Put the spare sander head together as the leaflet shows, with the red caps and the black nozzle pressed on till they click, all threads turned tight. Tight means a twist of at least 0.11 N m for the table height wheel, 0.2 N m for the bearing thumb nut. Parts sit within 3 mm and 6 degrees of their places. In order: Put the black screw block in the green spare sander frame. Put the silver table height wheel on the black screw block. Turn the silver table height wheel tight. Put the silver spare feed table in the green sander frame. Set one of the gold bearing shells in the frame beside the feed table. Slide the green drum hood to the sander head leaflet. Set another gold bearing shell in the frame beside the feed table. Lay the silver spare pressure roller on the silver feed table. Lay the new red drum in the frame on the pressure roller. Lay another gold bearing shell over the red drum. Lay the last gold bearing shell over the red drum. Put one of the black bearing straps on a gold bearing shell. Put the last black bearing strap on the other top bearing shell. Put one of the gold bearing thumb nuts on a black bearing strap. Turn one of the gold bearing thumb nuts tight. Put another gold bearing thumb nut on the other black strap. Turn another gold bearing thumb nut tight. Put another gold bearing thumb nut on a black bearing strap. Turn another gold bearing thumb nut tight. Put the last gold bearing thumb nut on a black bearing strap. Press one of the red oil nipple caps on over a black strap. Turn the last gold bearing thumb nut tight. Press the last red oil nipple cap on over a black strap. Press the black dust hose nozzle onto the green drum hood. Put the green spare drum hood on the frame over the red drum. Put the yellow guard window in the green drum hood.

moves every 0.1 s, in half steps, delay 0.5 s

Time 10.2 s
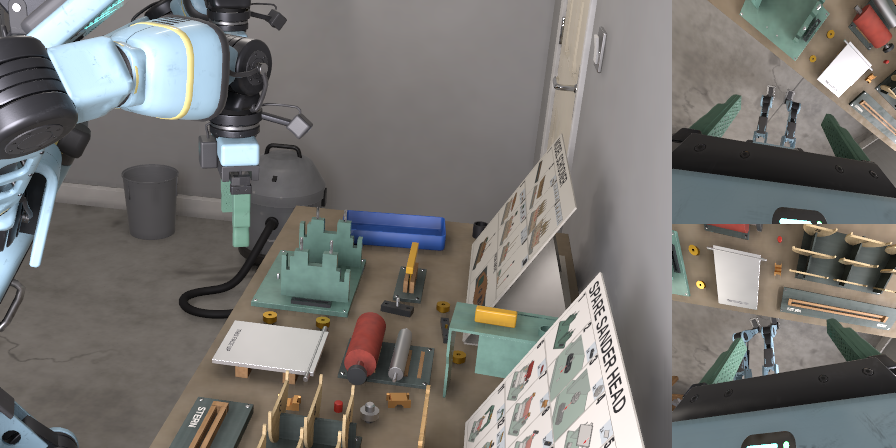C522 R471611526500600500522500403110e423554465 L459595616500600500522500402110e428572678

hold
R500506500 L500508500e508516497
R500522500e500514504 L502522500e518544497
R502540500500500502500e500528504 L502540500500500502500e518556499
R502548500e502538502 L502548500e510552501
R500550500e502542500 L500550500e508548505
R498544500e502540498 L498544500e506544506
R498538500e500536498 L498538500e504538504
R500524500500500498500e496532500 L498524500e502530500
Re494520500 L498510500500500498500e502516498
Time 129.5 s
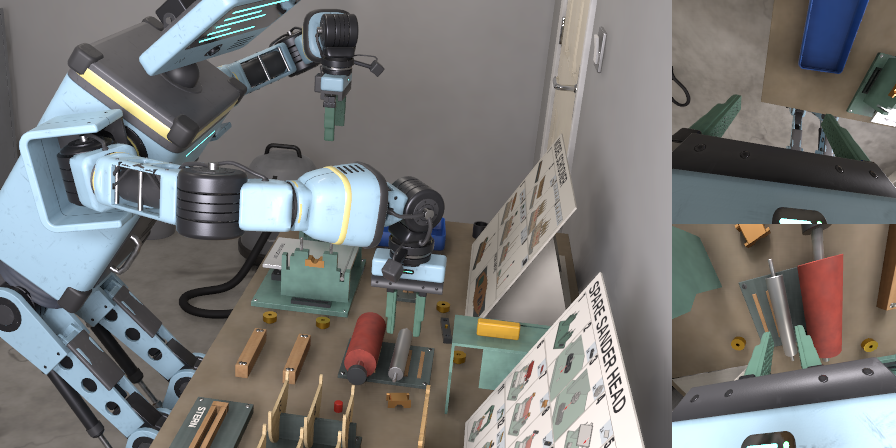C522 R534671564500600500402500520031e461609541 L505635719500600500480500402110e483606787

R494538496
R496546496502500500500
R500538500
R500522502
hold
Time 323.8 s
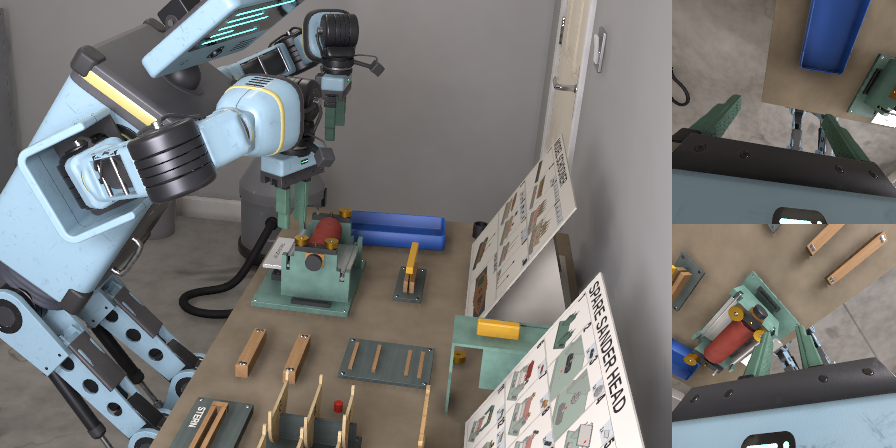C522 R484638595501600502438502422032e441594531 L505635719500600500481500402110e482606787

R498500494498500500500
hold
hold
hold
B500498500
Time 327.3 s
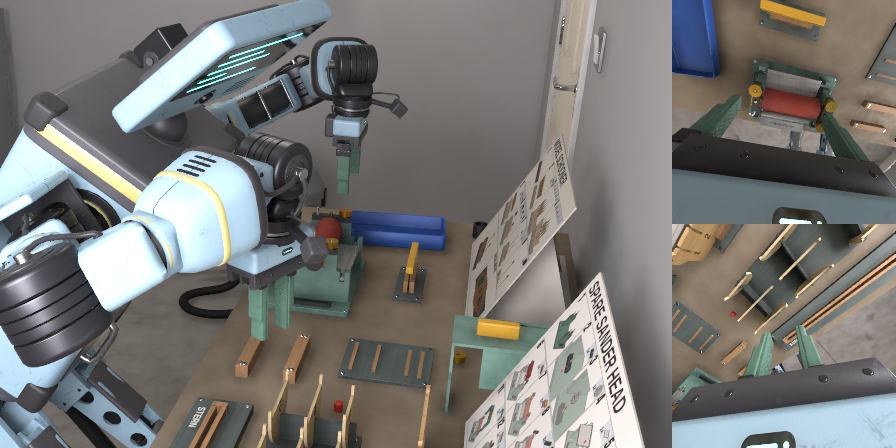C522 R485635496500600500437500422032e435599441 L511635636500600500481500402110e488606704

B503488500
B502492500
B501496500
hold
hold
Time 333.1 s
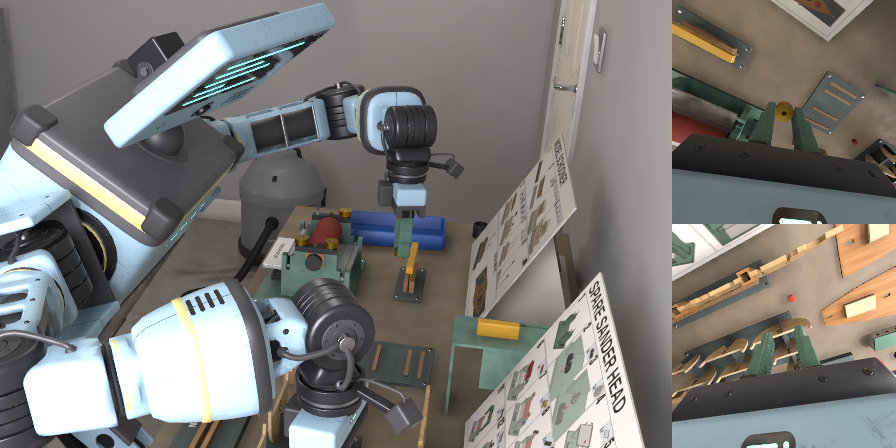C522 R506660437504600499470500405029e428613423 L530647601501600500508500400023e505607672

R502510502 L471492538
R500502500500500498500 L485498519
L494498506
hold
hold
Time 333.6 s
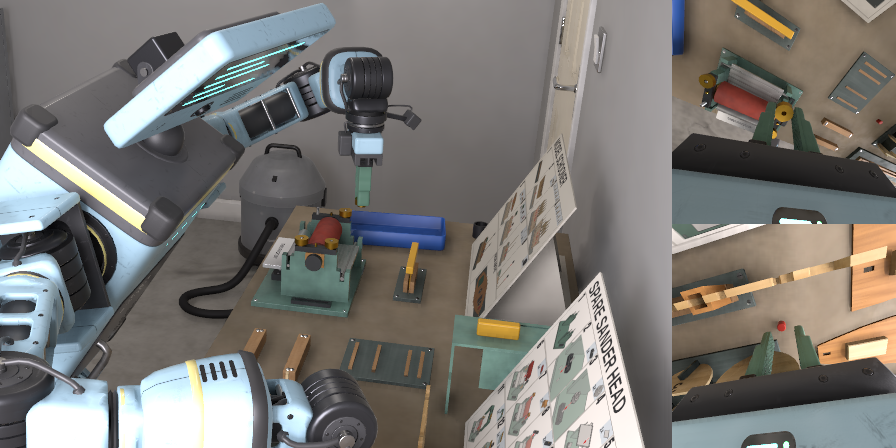C522 R508676432506600499482500402029e428617422 L515635621501600500508500400023e491605689

hold
R502504502
R502508502
R502512502
R502512502
R502510502
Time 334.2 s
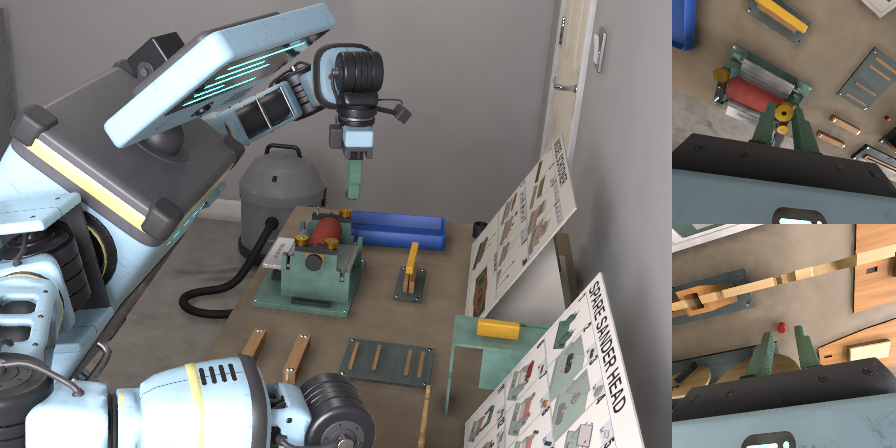C522 R508677432507600498482500402029e428617422 L513635623500600500508500400023e489606690

R502510502
R502512500
R500512500
R500512500
R500510500
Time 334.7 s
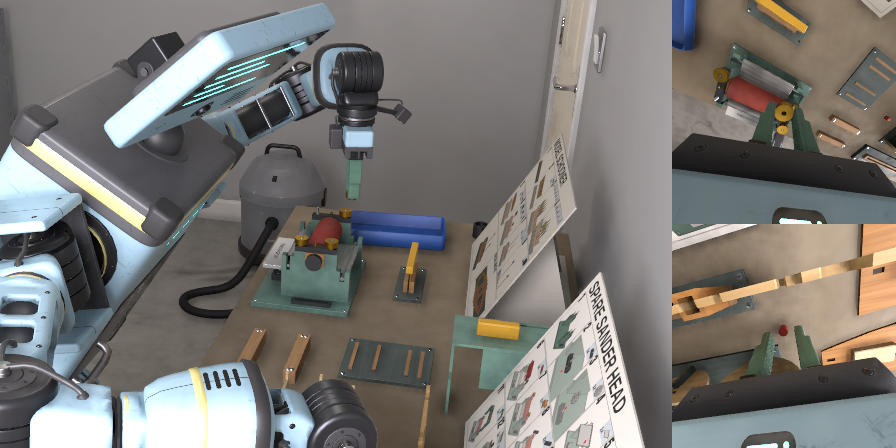C522 R509679433507600498482500402029e429617422 L513635623500600500508500400023e489606690

hold
hold
R500500500502500500471
hold
hold
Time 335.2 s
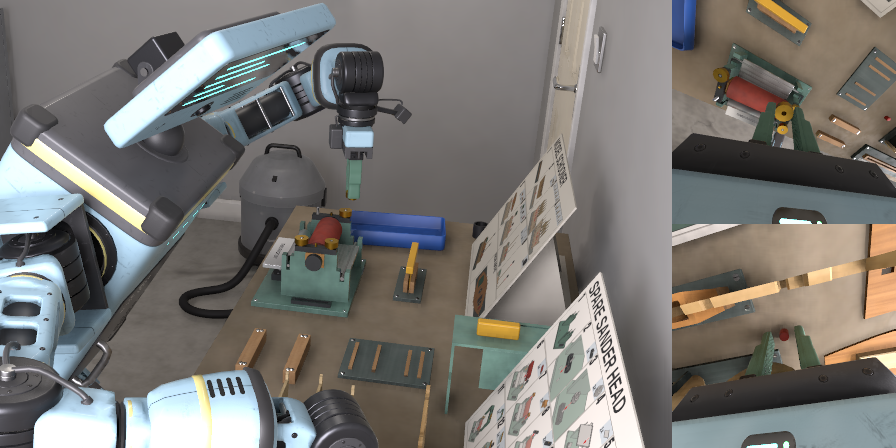C522 R509682433507600498482500402029e429618422 L513635623500600500508500400023e489606690

hold
hold
hold
R500474500
R500448500
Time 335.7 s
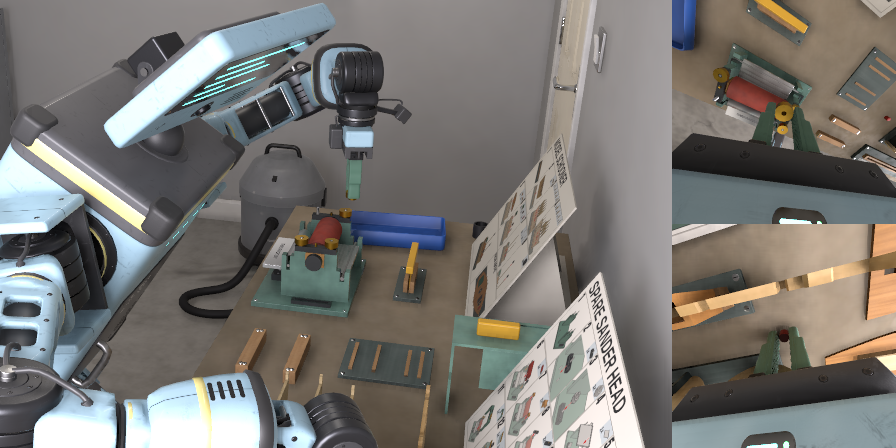C522 R509682433507600499482501402012e429618422 L513635623500600500508500400023e489606690

R500434500
R498432504
R488426529
R476424556e490478501
R467426575e494472502
R464432587
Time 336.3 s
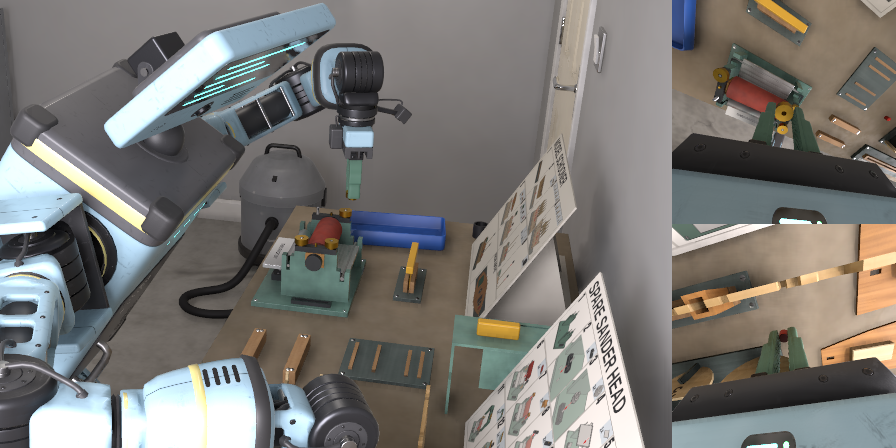C522 R509673433507600499482501402012e428617422 L513635623500600500508500400023e489606690

R463438591
R461438593
R461440593
R461444593
R462452587
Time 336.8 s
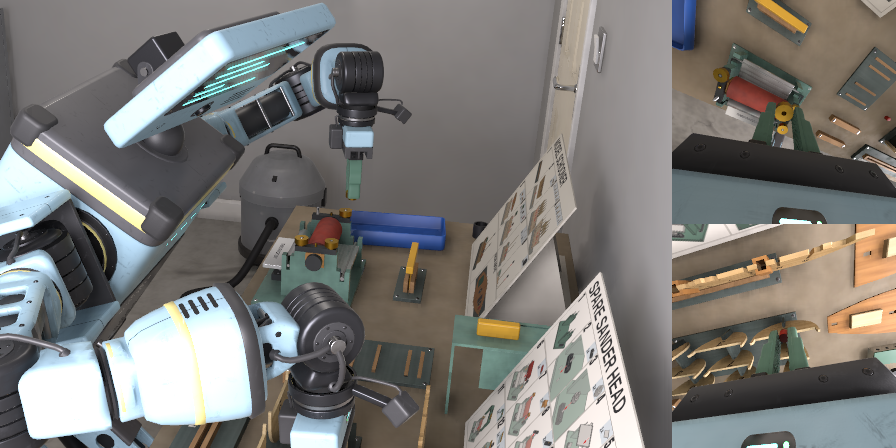C522 R502653448507600499482500402012e427611422 L513635623500600500508500400023e489606690

R468462577e521462512
R474478560e521472512
R481492544e517484509
R492500523
R499500508
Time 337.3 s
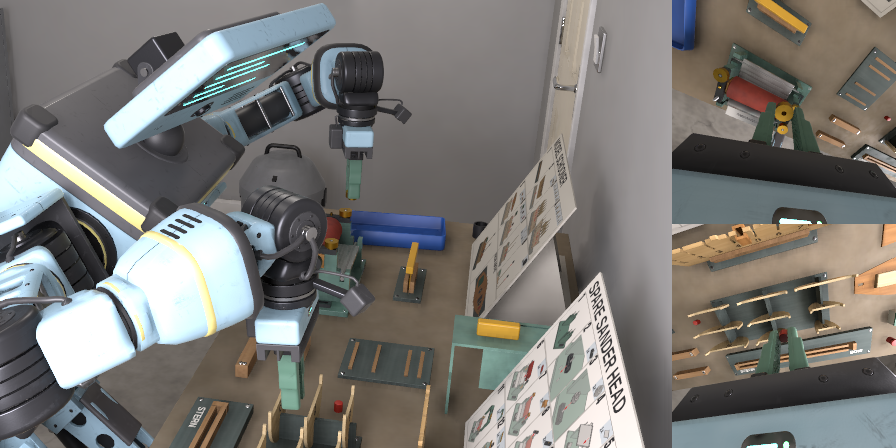C522 R491638473507600499482500402012e431604425 L513635623500600500508500400023e489606690

hold
R500500500
L500500500
B499502500
B499505500
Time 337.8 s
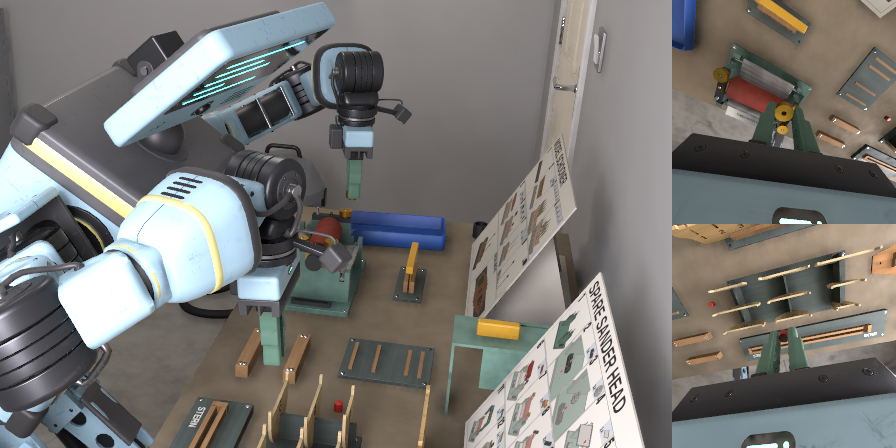C522 R487635483507600499482501402012e435599427 L513635623500600500508500400023e489605691

B498509500
B497512500
B496515500
B495518500
B494522500
B493525500
B493527501
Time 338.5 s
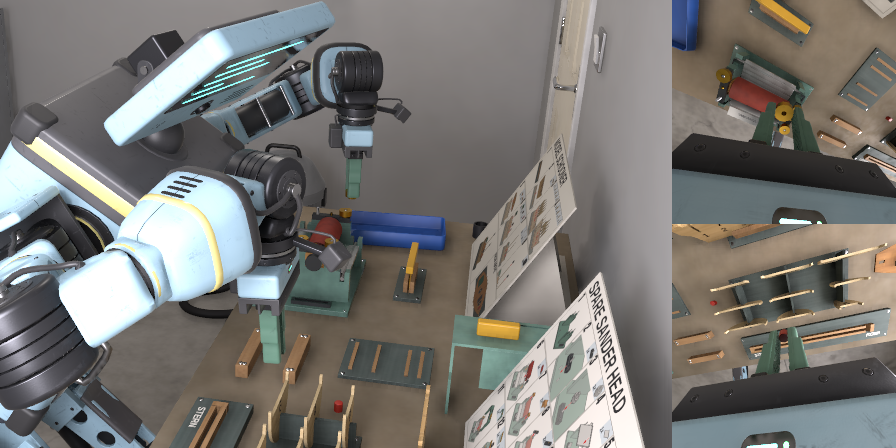C522 R487635485507600499482501402012e434600430 L513635626500600501508501400023e489605694

B492529501
B492531500
B491534500
B491535500
B490536500
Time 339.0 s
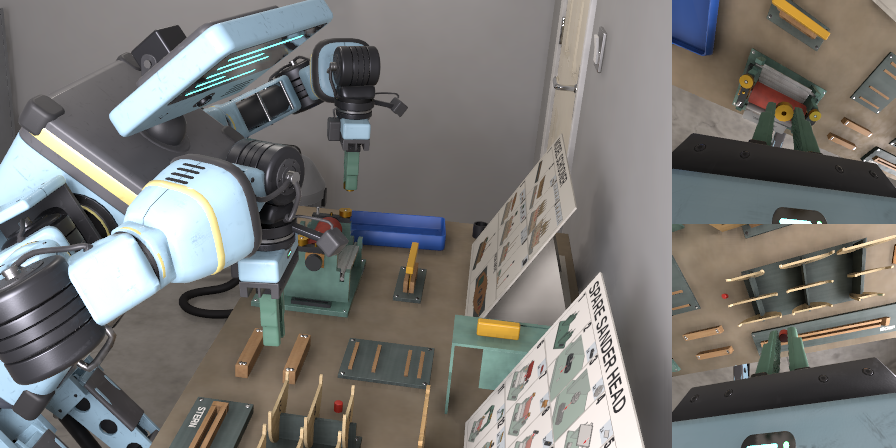C522 R486635499507600499482501402012e434600443 L511635639500600500508500400023e487605707

R500500500500502500500 B490538500
B490539501
B490539501
B489538500
B489538500
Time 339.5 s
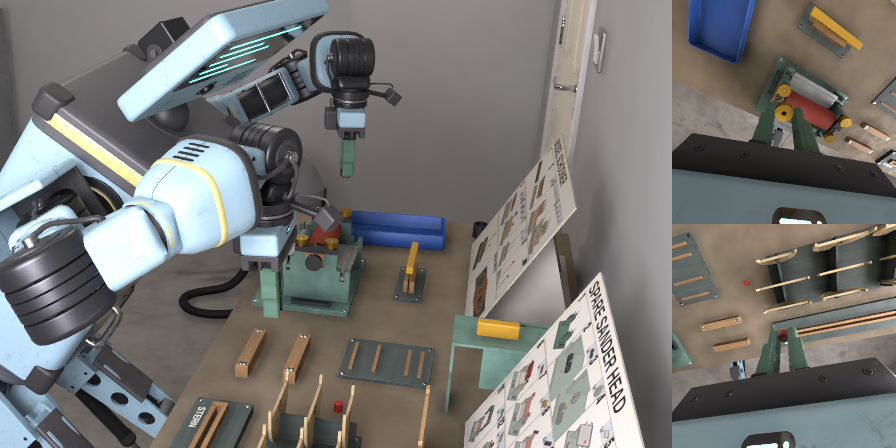C522 R485635518507600499482501402012e432600462 L510635658500600500508500400023e486605726

B490538500
B491537501
B491536501
R500500498 B491535500
B491533500
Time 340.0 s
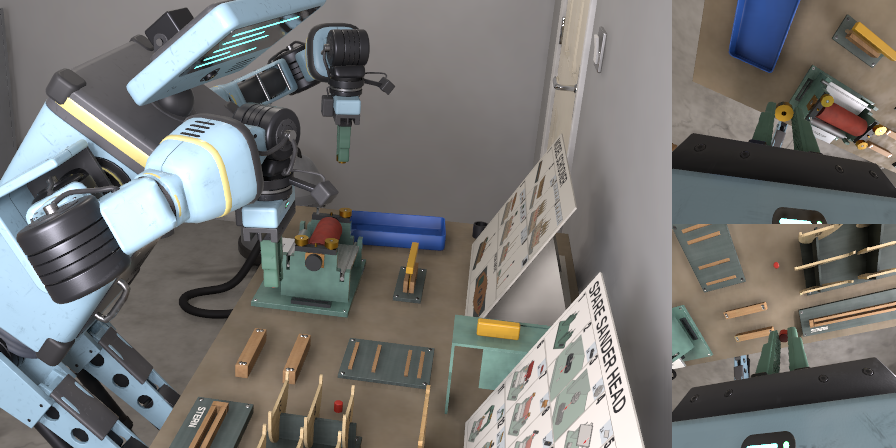C522 R483635538507600499482500402012e431599484 L508635678500600500508500400023e484605748

B491530500
B492528500
B493526500
B494523500
B495520500
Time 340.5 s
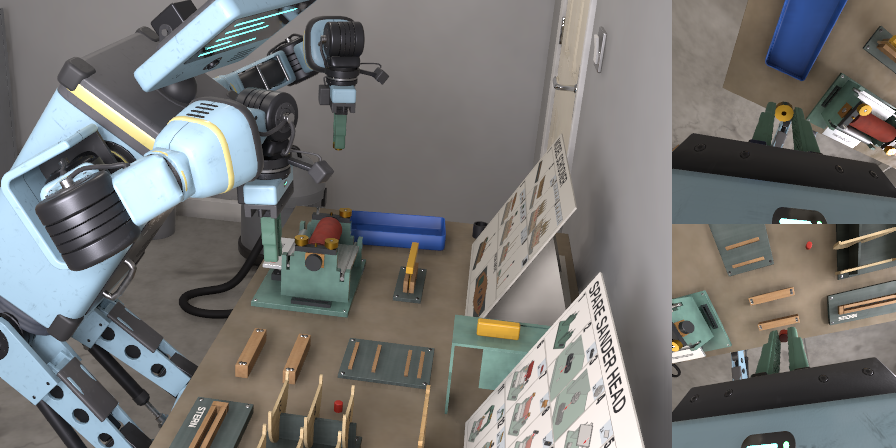C522 R482635558507600499482501402012e429599504 L507635699500600500509500400023e482605768

B496517500
B496514501
B497510501
B498507500
hold
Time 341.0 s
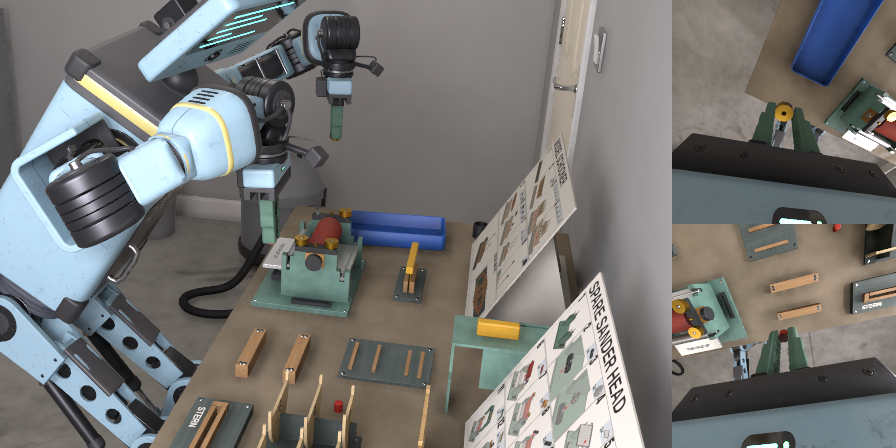C522 R480635574507600499482500402012e428599518 L505635715500600500509500400023e481605782

hold
hold
hold
hold
L500500498500496500500
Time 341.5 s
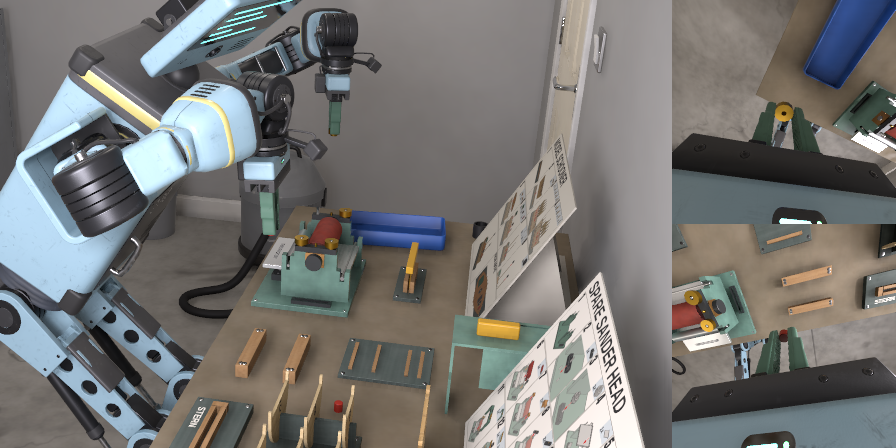C522 R480635580507600499482500402012e428599523 L505635720500600500509500400023e480605787

L499500486500480500500
L498502472500462500500
L495504460500444500500
L494504452500432500500
L494504450498428500500e524476466
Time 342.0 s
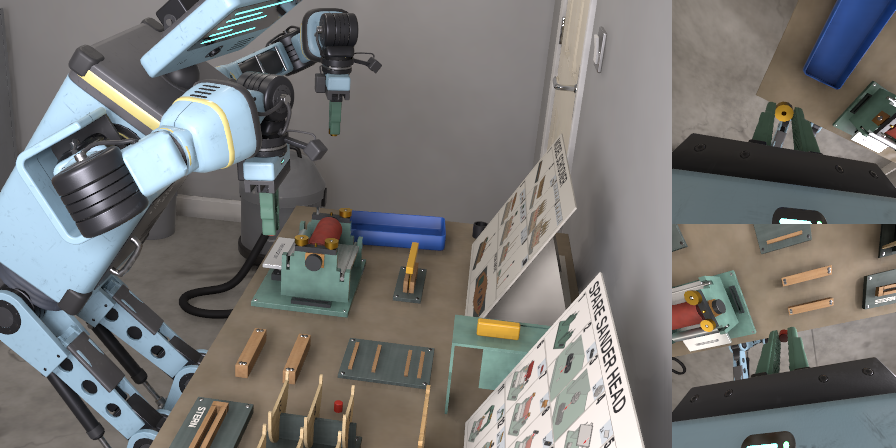C522 R480635579507600499482501402012e428599523 L505635720500600500510500400023e480605787

L494504450498426500500e522476466
L494504450500426500500e523478464
L496506448500426500500e523476462
L496504448498426500500e519474462
L494504450498426500500
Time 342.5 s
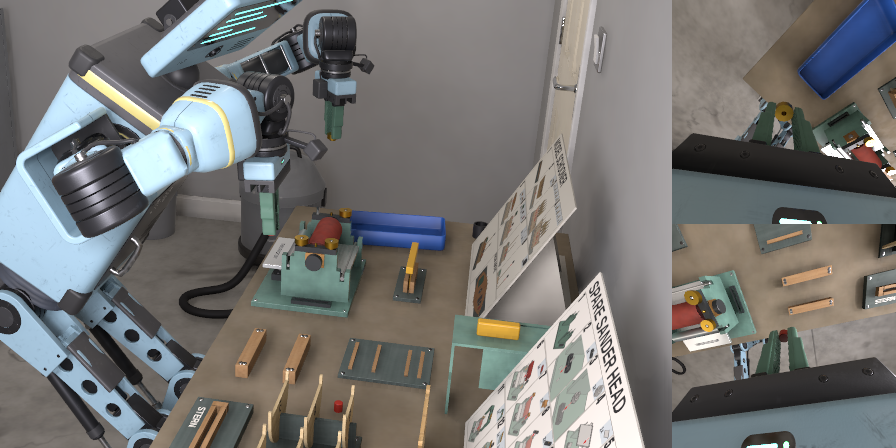C522 R480635579507600499482500402012e428599523 L504635710500600501553501415023e487601780

L494506450500426500500
L494506448500426500500
L494506448500426500500e513472457
L494506450500426498500
L494506450500426498500
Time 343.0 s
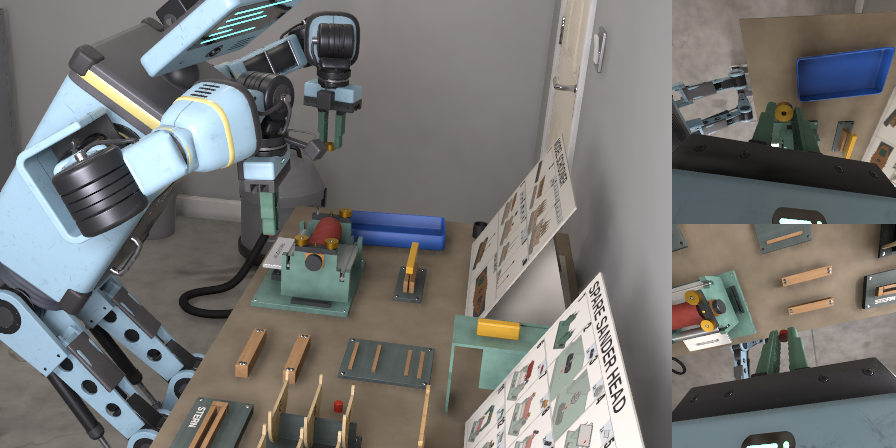C522 R480635579507600499482501402012e428599523 L503637697499600500595501469023e493595770

L496506450498426500500
L496508450498426500500
L494508450500426500500
L494508448500426500500e514494449
L494508450500426500500
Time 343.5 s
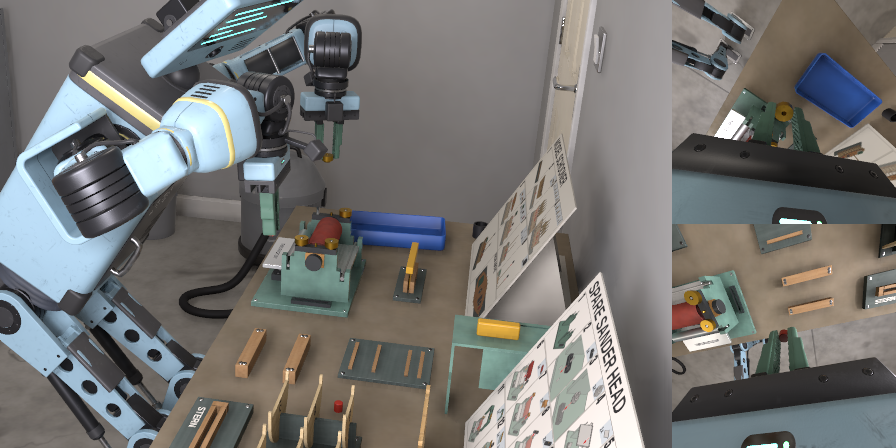C522 R480635579507600499482500402012e428600523 L501639681500600500590500544023e497588757

L494512450500426500500
L494512452500426498500
L495512454500430498500
L497514458498434500500
L498516468498448500500e510512469
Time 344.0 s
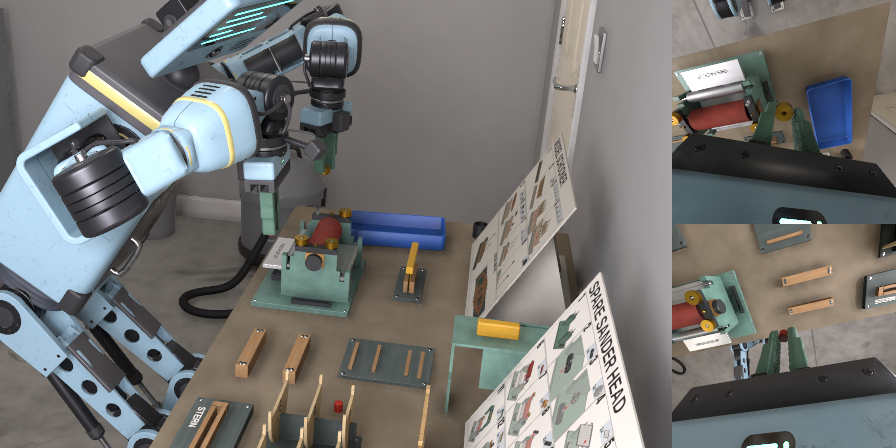C522 R480635579507600499482501402012e428600523 L500641668500600500540500592023e500585744

L499516480500462500500e510516479
L499520490500478500500
L498520496
L498514500
L500504502500500500500
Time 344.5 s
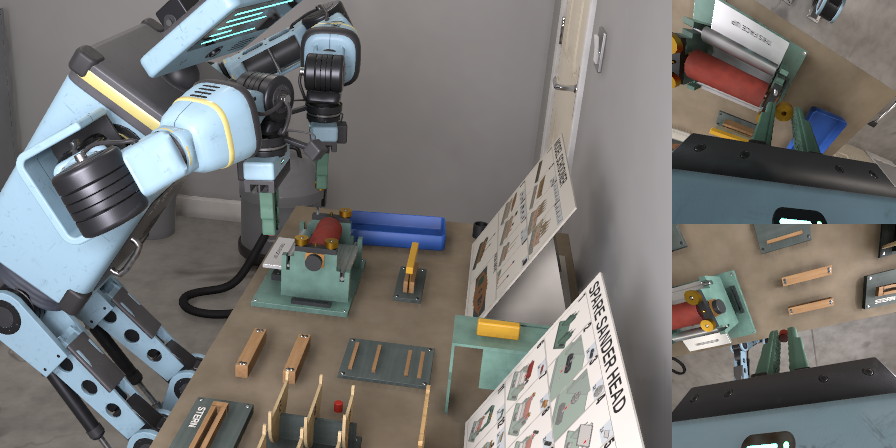C522 R480635579507600499482501402012e428600523 L499645656500600500480500598023e501582732

hold
hold
L500500500
L498504498
L496510498
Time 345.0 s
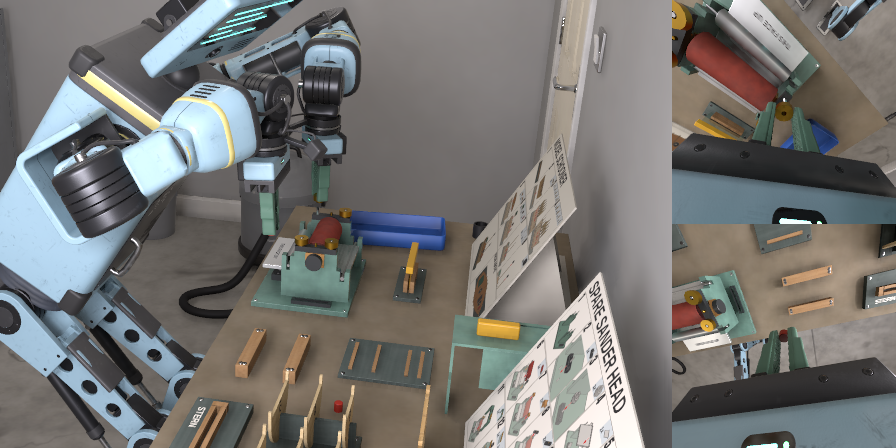C522 R480635579507600499482501402012e428600523 L499648655500600500470500595023e502584730

L496512500
L498510500500500502500
L500508500
L500510500
L500510500
L500510500
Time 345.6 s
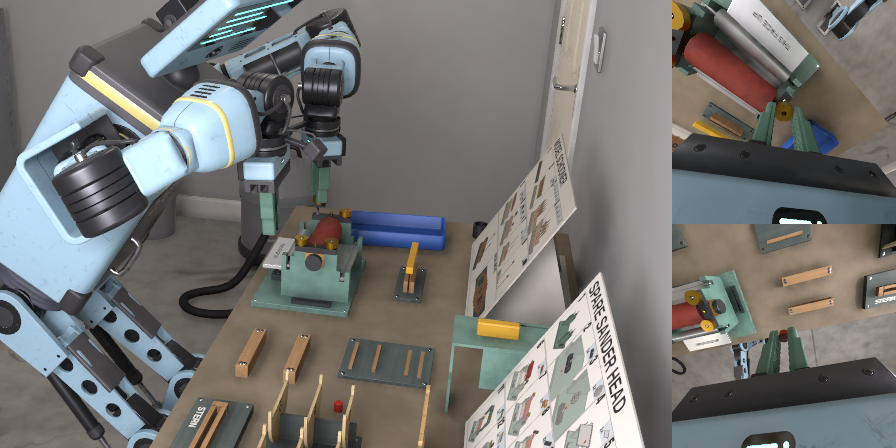C522 R480635579507600499482501402012e428600523 L498650655500600500470500595023e502585730

L500510500
L500508500
hold
hold
L500500500500546500500
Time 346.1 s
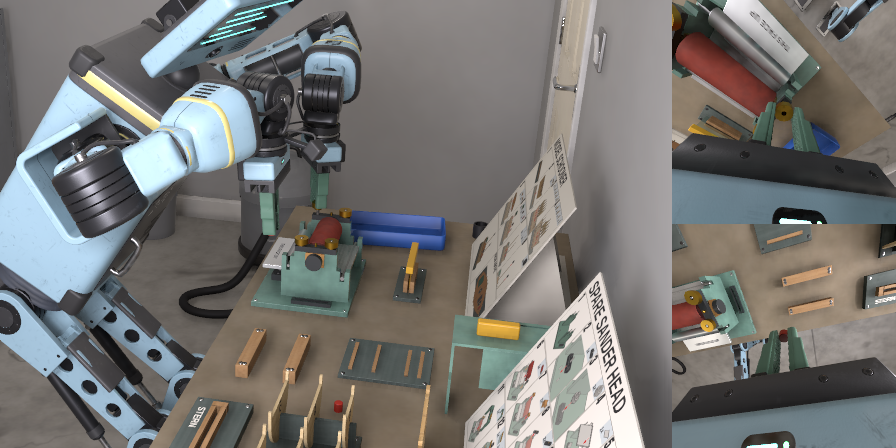C522 R480635579507600499482501402012e428600523 L498653655499600500470500595023e503586730

L500502500500592500500
L500500498498608500500
L500500498498608500500e508520501
L500500498498608500500
L500502498498608500500
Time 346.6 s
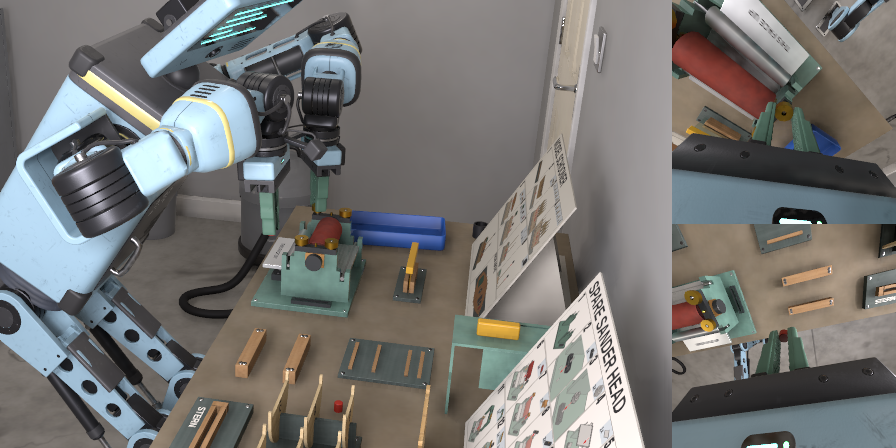C522 R480635579507600499482501402012e428600523 L498654655499600500474500597023e504588730

L498500498498610500500
L498500498498610500500
L498500498498610500500e506522502
L498500500500610500500
L498500500500610500500
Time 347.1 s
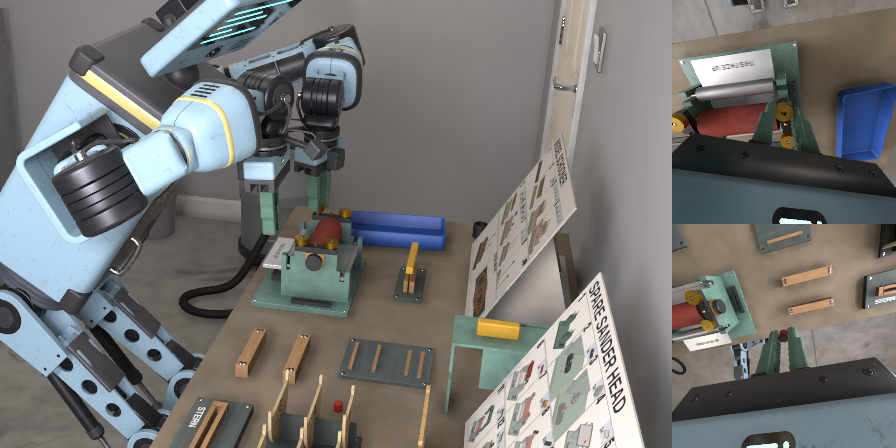C522 R480635579507600499482501402012e428599523 L498654655500600500568500573023e506595730

L498500500500610500500e504516498
L498500500498608502500
L498500500498610502500
L498500500500610500500e504516498
L498500500500608500500
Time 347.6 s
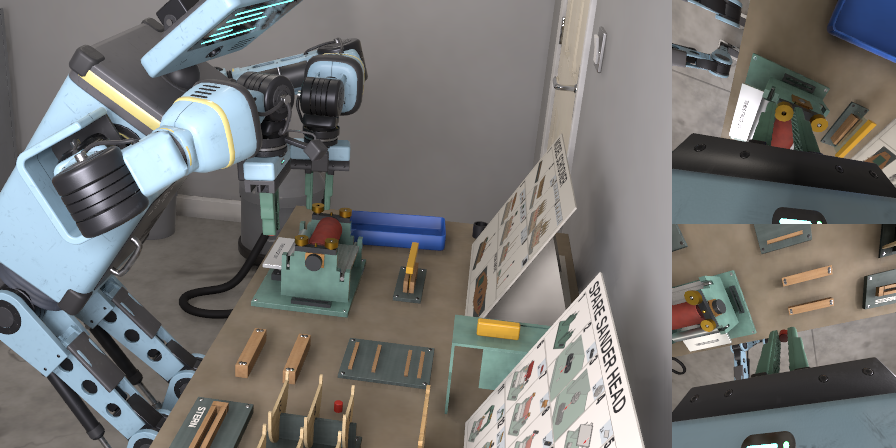C522 R480635579507600499482501402012e428600523 L498654655500600500598500479023e508601730

L498500500500610500500
L498500500500610500500
L498500500500610500500e504512498
L498500500500610502500
L498502500500610502500
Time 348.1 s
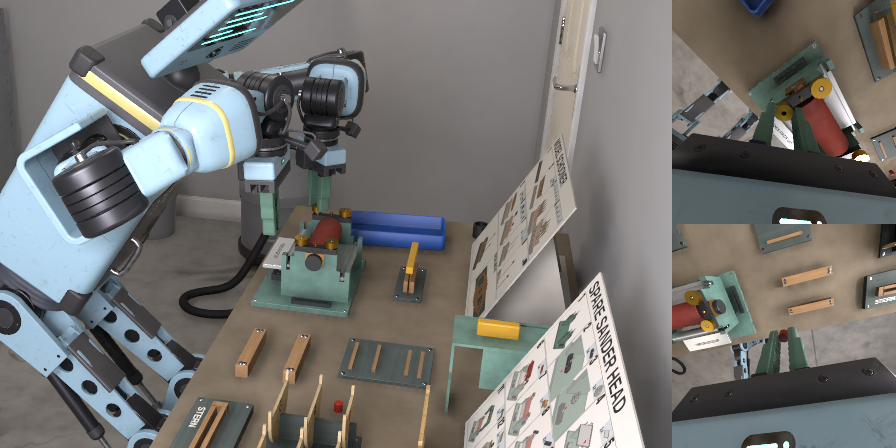C522 R480635579507600499482501402012e428599523 L498654655500600500523500403023e509606730

L498500500500608500500
L498500500498608500500e502514500
L500502500498602500500
L500500500500564500500
L500500500502522500500
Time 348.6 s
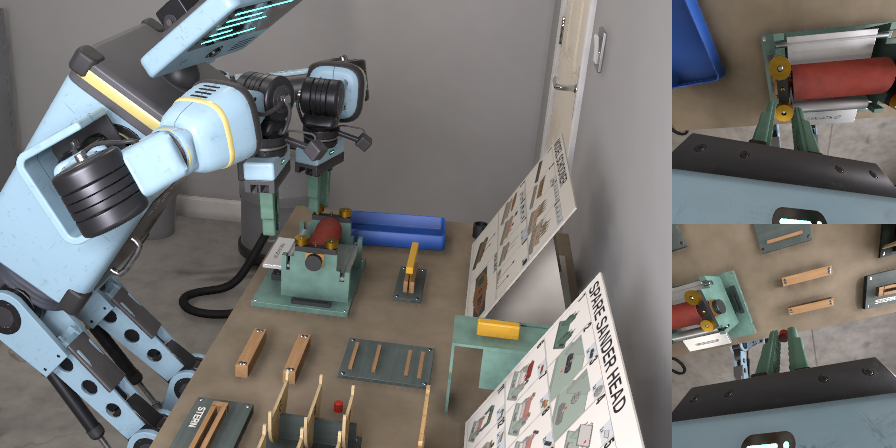C522 R480635579507600499482501402012e428600523 L498654655500600500428500431023e510610729

L500500500500504500500
hold
hold
L500502500500500500514
L500502500500500500509
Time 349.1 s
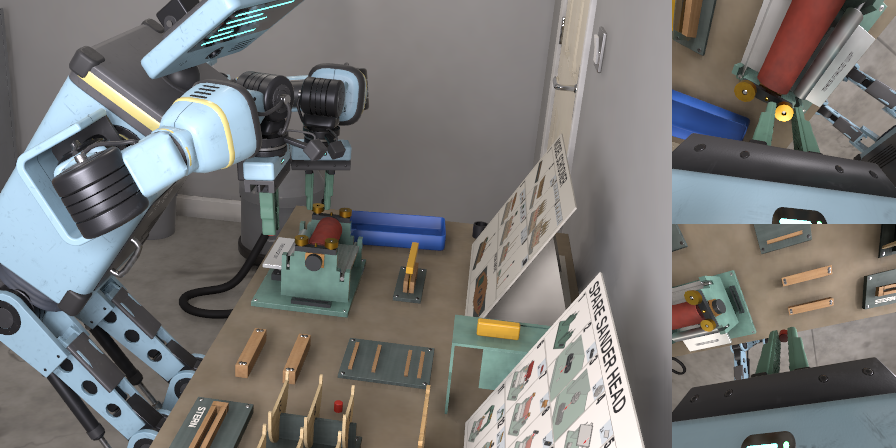C522 R480635579507600499482501402012e428600523 L498654655500600500400500492023e511613728

hold
hold
L500498500500492500500
L500498500500450500500e498486502
L500500500500406500500
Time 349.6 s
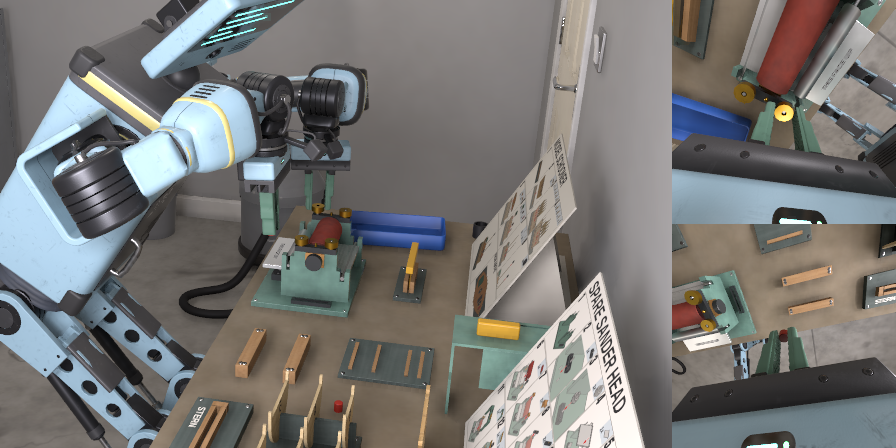C522 R480635579507600499482501402012e428600523 L498654655500600500400500493037e511613729

L500502500500386502500
L500500500500384502500
L500498500502382500500e498480504
L500500500502382500500
L500500500500382500500
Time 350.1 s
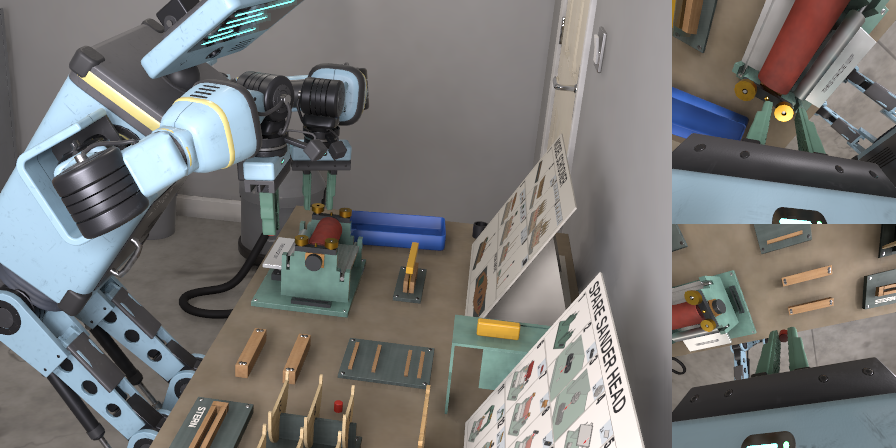C522 R480635579507600499482501402012e428599523 L498654655500600500409500458032e510611729

L500500500500382500500e496480504
L500500500500382500500
L500500500500382500500
L500500500500382500500
L500500500500382500500e494476502
